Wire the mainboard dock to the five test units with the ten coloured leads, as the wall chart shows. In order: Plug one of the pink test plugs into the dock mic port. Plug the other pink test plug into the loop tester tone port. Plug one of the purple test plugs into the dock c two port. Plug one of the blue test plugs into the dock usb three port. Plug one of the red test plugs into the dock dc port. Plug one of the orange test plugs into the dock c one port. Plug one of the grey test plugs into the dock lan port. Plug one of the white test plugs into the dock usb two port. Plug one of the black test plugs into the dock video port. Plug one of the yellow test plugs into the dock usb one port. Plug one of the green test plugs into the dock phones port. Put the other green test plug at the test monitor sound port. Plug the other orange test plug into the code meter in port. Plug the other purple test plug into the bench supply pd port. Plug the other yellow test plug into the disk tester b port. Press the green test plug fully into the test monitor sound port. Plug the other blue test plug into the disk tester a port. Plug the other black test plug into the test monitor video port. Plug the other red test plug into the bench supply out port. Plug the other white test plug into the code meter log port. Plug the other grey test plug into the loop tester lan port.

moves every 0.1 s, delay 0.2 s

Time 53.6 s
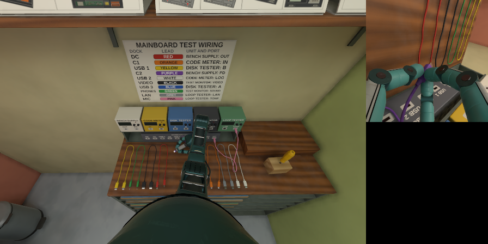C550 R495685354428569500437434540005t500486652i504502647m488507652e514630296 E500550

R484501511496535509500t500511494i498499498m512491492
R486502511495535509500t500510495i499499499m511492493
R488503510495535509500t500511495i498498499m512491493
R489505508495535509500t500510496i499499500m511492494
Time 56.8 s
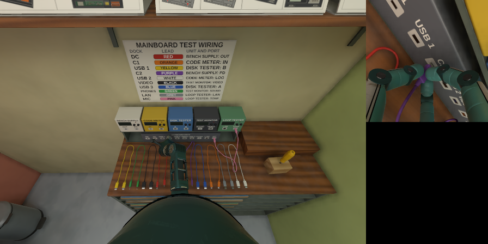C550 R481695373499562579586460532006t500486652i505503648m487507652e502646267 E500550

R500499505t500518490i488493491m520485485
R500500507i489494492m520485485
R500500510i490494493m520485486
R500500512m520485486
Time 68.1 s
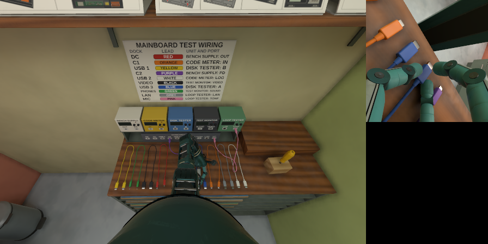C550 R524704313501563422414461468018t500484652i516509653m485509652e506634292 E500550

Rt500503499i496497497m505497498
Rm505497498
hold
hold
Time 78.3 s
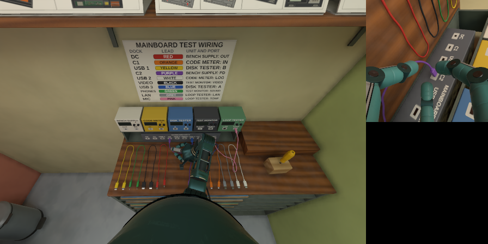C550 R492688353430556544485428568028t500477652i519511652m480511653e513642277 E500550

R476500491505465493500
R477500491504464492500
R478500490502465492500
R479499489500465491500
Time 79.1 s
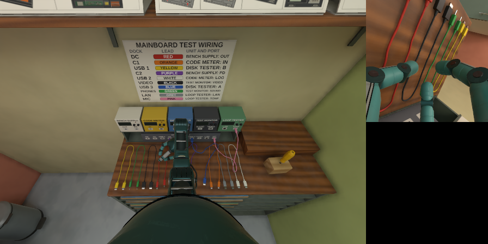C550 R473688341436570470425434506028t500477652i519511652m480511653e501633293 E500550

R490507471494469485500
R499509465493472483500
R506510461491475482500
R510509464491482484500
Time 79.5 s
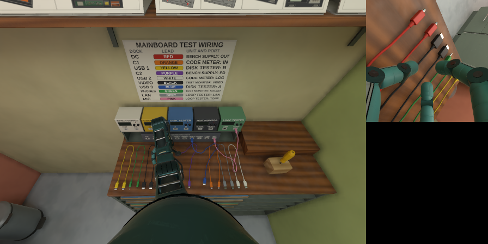C550 R468690332466576445419447476028t500477652i519511652m480511653e489629296 E500550

R510507472493488487500
R507504485496494492500
hold
R500500500
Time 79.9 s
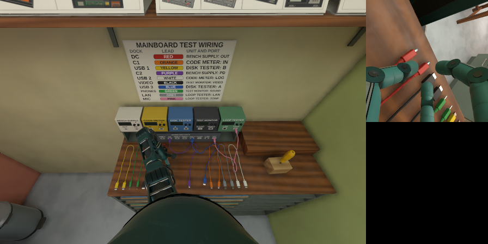C550 R473694316505572431419463455028t500477652i519511652m480511653e482632290 E500550

hold
hold
R500502500
R500504500e500503502
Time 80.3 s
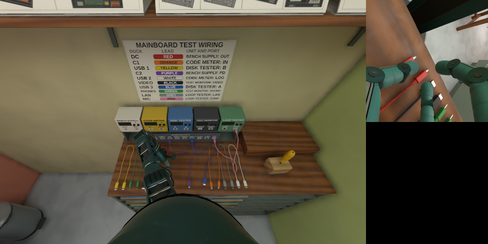C550 R473694315509571430419465454028t500477652i519511652m480511653e481632289 E500550

R500504501e500504501
hold
hold
hold
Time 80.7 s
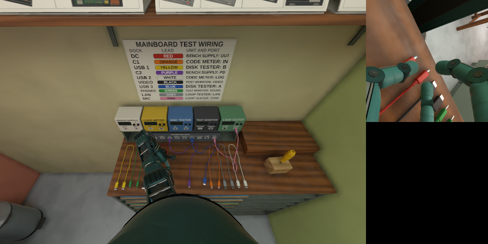C550 R473694315509571430419464454028t500477652i519511652m480511653e481632289 E500550

R499501499m501500500
R494503500t500502499i497498499m503498499
R489507501t500509496i488493494m512493494
R488511502t500502499i497499499m503498499
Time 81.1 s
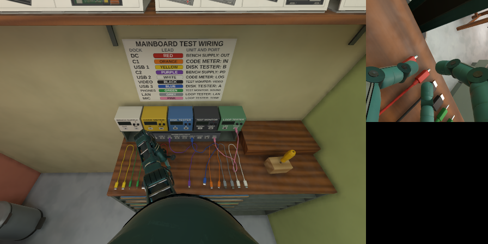C550 R473694315509571430419465454028t500477652i519511652m480511653e481632290 E500550

R491514502t500508497i490494495m510494495
R494516500t500497502i505503503m495503503
R496515497500501500500t500501500i498499500m503498500
R498510491t500495503i507504504m493504504
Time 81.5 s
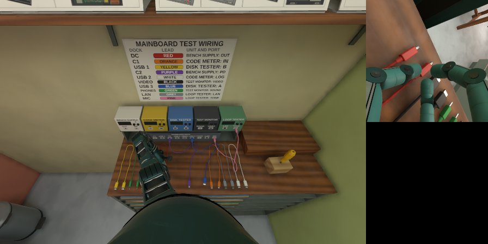C550 R469699316509570430419464454011t500484650i511506649m489506649e478628293 E500550

R500504488
R501502490
hold
R500500499
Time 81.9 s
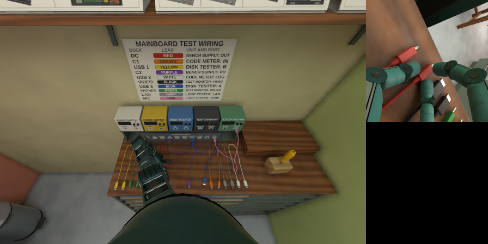C550 R468703312508570429418464455021t500480652i516509652m484509652e477629292 E500550

hold
hold
R500504500t500502500i498499500m503498500
R500506499t500505500i496497500m505497500
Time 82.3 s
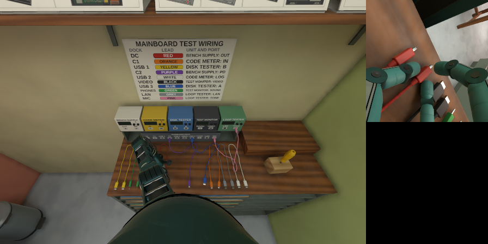C550 R468703311508570429418465455023t500480652i517510652m483510653e478630291 E500550

R499506499
Rt500503501i495497500m504498500
Rt500497501i495497500m499501500
Rt500499500i498499499m502499499
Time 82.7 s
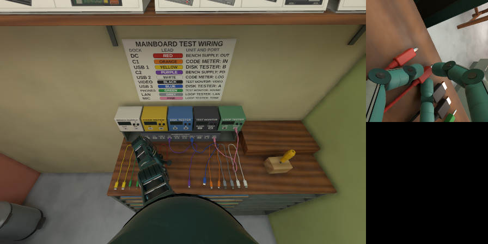C550 R468704312509570429418465455013t500486652i514508653m487508652e477629292 E500550

Rt500502499i496498497m506497497
hold
R500504500
hold
R499503501501500501500t500503499i498499499m507496497
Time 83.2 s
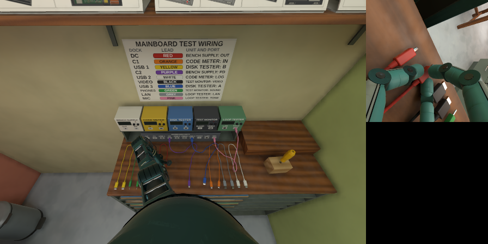C550 R468704312509570429418465455009t500486651i509505650m487507652e477629292 E500550

R494502510506501503500t500506497i494496496m511494494
R487498521511504507500t500507497i493496496m512493494
R479490534514511509500
R475482541514519510500i498499499
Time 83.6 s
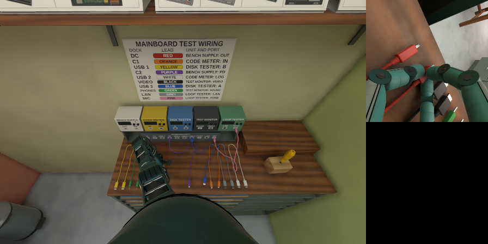C550 R466704314506574433419465454005t500487651i505503648m488507652e477629292 E500550

R473475544511527510500t500505498i503502502m508495496
R475474540508532510500
R477476535505535510500
R480479529503536510500t500503499i503502502m504497498
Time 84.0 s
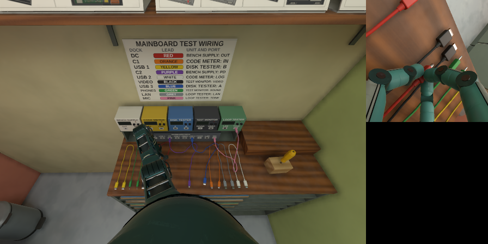C550 R456696330478583449413460473005t500486652i504502648m488507652e479627295 E500550

R481480528503536510500m504497498
R481482527504536510500m504497498
R484486525502536508500m504496497
R487491523500537507500t500504498i499500500m505496497
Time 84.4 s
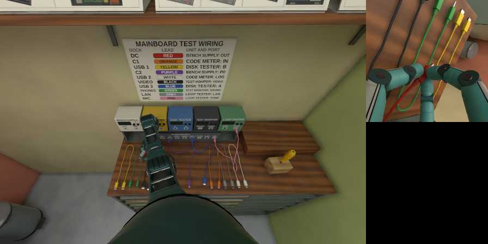C550 R446688343446580473416448514008t500485652i508504650m488507652e483625299 E500550

R490496520498537506500m504496497
R492499517498537506500m504496498
R494500515498537506500m504496498
R495501514498537506500m505496497
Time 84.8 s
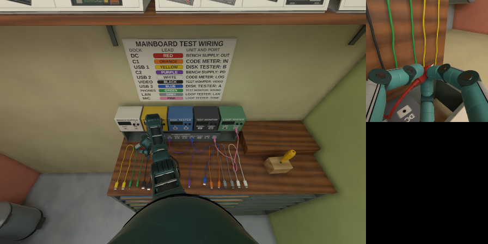C550 R440684353434575505439442553008t500486652i507504650m488507652e487628297 E500550

R497502513497537506500m505496497
R499503513497537506500i501500500m504496498
R501504512497537507500m504496498
R502505511496537507500m504496498
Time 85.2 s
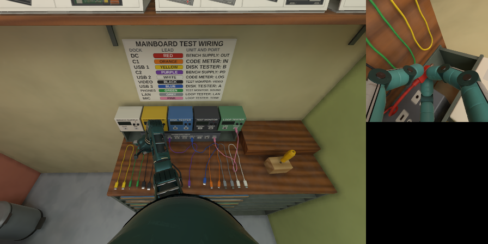C550 R438684360439570537478441577007t500486652i507504650m488507652e489634290 E500550

R504508508495537507500m504496497
R505511506495537508500m504496497
R507513504495536508500m505495497
R508512504495536509500m505495497
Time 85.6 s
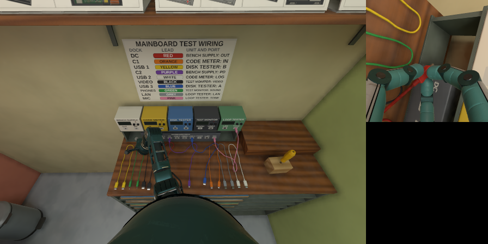C550 R440687365459568560526446580008t500486652i508504650m488507652e490638283 E500550

R508509505495534510500m504496498
R507507506495532510500m504496498
R506506506496526508500m504496498
R504505506497520507500m504496498
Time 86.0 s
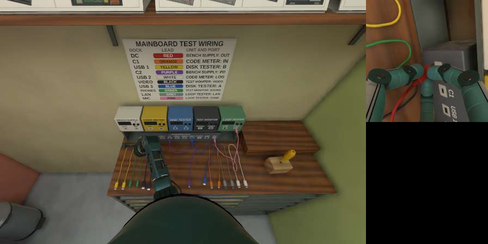C550 R444691367483570570568457560008t500486652i508504650m488507652e490641277 E500550

R503503504499511504500m504496498
Rm504495498
Rm504495497
Rm504495497
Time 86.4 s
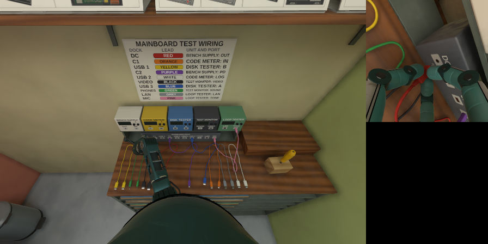C550 R445693369494571570583465543008t500486652i508504650m487507653e490642276 E500550

R500500500501500500500m504495497
R500500503502502500500m504496498
R499499505504503500500m504496498
R499499506m504495498
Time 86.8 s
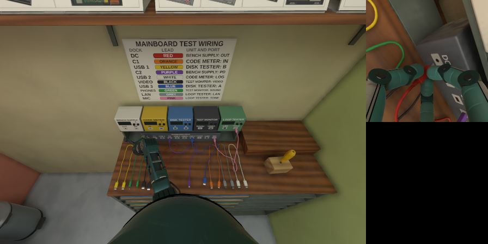C550 R445693369494571571583465542008t500486652i508504650m488507652e490642276 E500550

R500500504m504495497
R500499504m504495497
R500500503m504495497
R500500503m504495498
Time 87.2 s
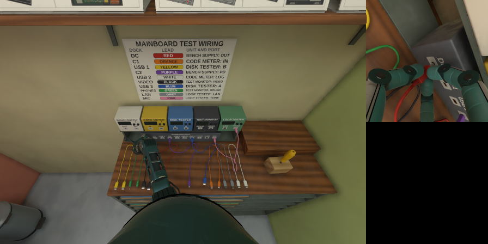C550 R445693372496568573584463539008t500486652i508504650m488507652e489642276 E500550

R500500503m504495498
Rm504495498
Rt500504498i499499499m505494496
Rt500505498i498499499m507494496
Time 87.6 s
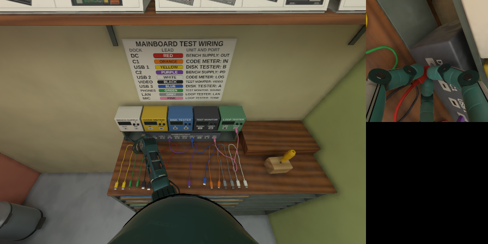C550 R445693372496569573584464539008t500486652i508504650m488507652e489641277 E500550

Rt500506497i497498498m508493495
Rt500509496i493496496m511491493
R500500503t500517491i486492490m520486486
R500501505t500523486i480489483m528482478
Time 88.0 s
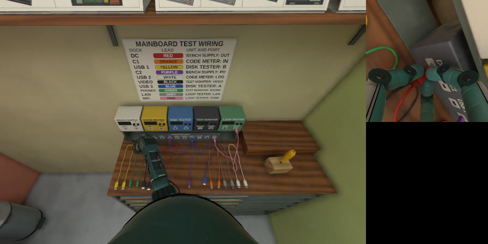C550 R445693372496569573584464539006t500486651i506503649m488507652e489641277 E500550

R500501507i482490485m528482478
R501501508i483490486m528482477
R501502510i485491488m528482478
R500503512m528482478
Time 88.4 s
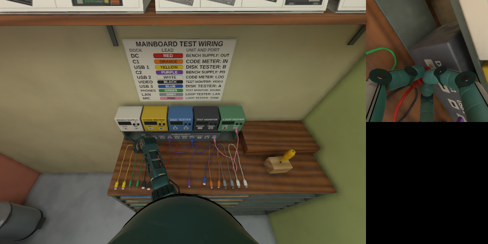C550 R445693374496569573584464539001t500487651i502501645m489507652e488641279 E500550

R500502513m528481478
R500502514m528481478
R500502512i485491489m528481477
Ri484491488
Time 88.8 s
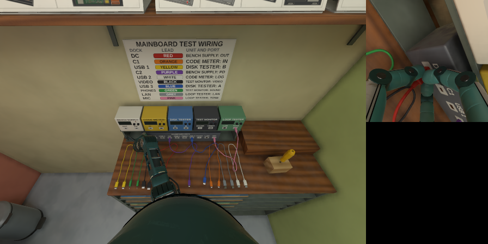C550 R445693376496569573584464539001t500487651i501501645m489507651e488640281 E500550

hold
hold
R501502502t500518490i489494492m525486482
R501501496t500516492i492495495m522487485
R501501495t500514493i493496496m520488487
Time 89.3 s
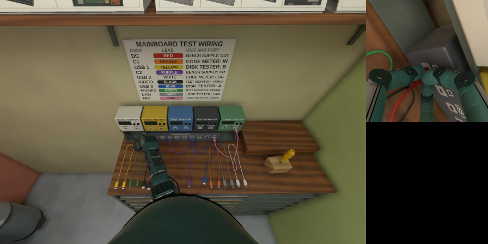C550 R445693377496569572584464539001t500487651i500500644m489507651e488639282 E500550

Rt500513493i495497496m518489488
Rt500511495i497498499m515491491
Rt500511494i496498498m516490490
Ri497498498m516491490
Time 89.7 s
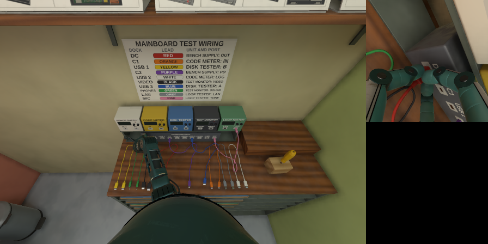C550 R445693374496568573585463539001t500487651i501500645m488507652e489640278 E500550

Rt500511494m515491490
Rt500508496i498499499m511493494
R501501500t500503499i499500500m504498498
R501502502t500499500i501500500m499500500
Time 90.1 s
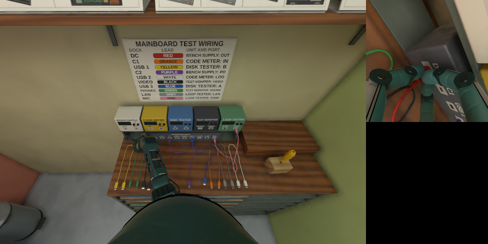C550 R445693374496568573585463539001t500487651i501500646m488507652e489640278 E500550

R501501501t500499500m499501500
R500501499t500498500i502501501m499501500
R500501497t500498500i503502501m498501500
R500501495t500497500m498501500
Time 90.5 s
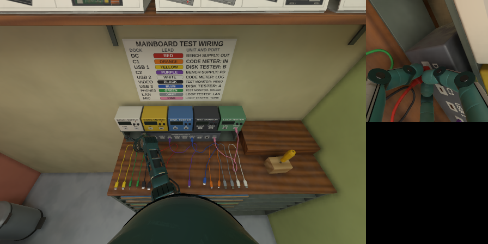C550 R445693375496568573585463539004t500485652i501501645m487508652e488640280 E500550

R500500493i503502500
R500500492t500499500
R500500494i506503503m499501500
Ri508505505
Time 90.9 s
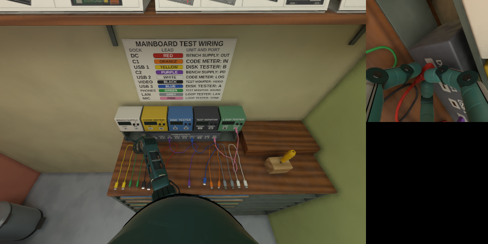C550 R445693373496569573584463539010t500482652i504502646m485509652e489641277 E500550

Ri509505505
Rt500499500i507504503
R500498499t500497500i506504502m498501500
R500490493500499500500
